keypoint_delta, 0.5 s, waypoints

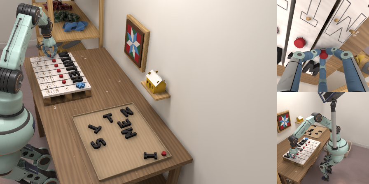R -525 985 1739, 8 99 7, -44 -3 90, 18, tips 0 -15 145, 16 8 146, -16 8 147. Base. Camera 1077, 6 58 81, 100 -9 0

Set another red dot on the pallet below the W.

R500500500504501494497500508t500496500i504502500m497502500 B500500500
